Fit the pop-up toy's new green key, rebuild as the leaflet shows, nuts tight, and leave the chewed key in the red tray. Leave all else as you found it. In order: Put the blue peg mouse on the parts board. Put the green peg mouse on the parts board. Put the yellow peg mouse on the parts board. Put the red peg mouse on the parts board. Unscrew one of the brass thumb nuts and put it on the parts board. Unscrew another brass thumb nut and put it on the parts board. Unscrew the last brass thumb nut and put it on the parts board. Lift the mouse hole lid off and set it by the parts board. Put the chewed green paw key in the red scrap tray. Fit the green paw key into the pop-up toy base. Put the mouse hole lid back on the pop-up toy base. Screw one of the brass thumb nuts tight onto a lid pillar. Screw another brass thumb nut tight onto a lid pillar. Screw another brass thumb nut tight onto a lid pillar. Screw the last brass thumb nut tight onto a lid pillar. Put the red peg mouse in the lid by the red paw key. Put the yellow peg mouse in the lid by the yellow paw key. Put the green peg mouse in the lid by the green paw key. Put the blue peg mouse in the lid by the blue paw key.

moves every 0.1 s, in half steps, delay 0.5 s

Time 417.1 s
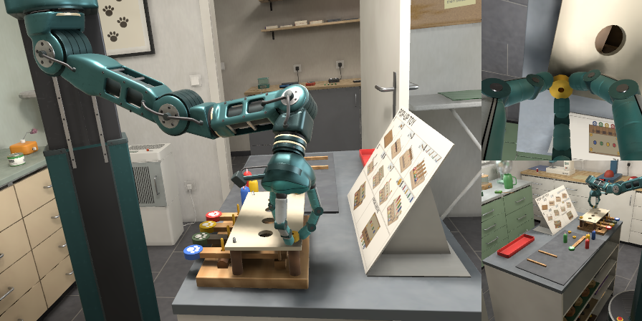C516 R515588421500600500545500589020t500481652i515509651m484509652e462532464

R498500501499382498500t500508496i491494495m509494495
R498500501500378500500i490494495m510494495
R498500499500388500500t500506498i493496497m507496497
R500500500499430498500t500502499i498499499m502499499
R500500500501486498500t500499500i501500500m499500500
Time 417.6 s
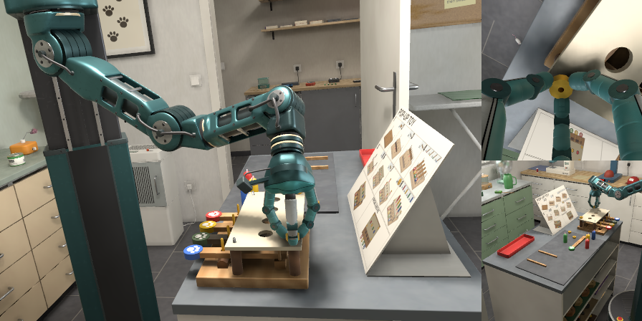C516 R515589421500600501499499600020t500481652i515509651m484509651e458541466

R500500500502550499500t500499500i501501500m499501500
R500500500502598499500t500498500i502501500m498501500
R501500502500618500500t500498500i502501500m498501500
R502500501498620501500t500499501i501501501m502499501
R502498499498616501500t500502500i499499500m502499500
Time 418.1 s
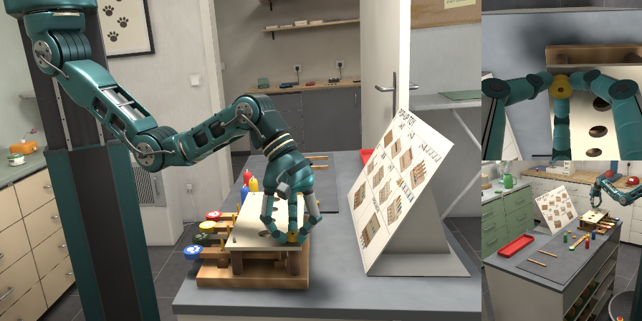C516 R515589421499600499425500566021t500480652i515509651m484509652e448551464

R500498500498608501500t500501500i501500500m500500501
R500498500499574502500t500505500i497498500m503498500
Rt500502499i498499499m503498498
R500500500500476500500t500506498i493496497m508495496
R498500501500432500500t500506497i492496496m509495495
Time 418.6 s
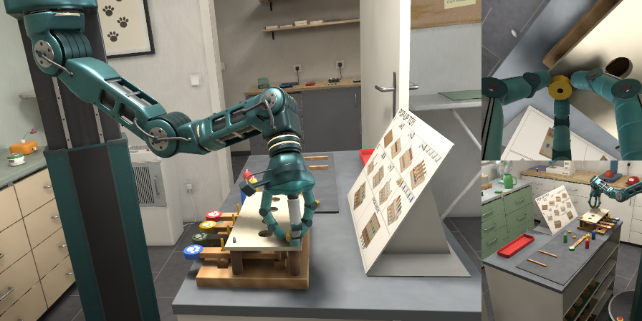C516 R515589421500600501504499600026t500477653i518510652m482510652e455544466

R498498501500406500500m508495497
R498498501502392499500
R498498501502382499500t500508497i492495496m509495496
R498500501499378498500t500509496i490494495m510494495
R499498498499392498500t500506498i494496497m507496497
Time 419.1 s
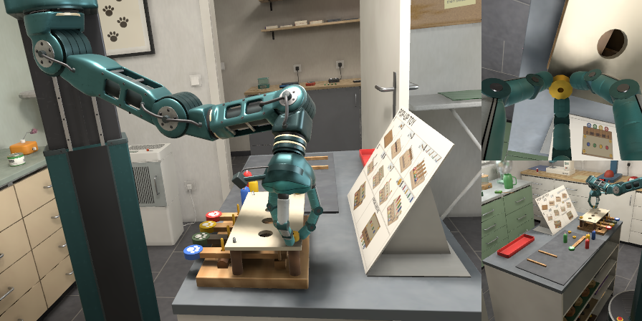C516 R515589421500600500532500595021t500480652i516509651m484509652e462533465

R500498500499438498500t500501499i499499499m501499499
R500498500499492498500t500499500i501500500m499500500
R500500500502554499500t500498500i501501500m499501500
R500500500502600499500t500498500i502501500m498501500
R502500501500620500500t500497500i503502500m498501500
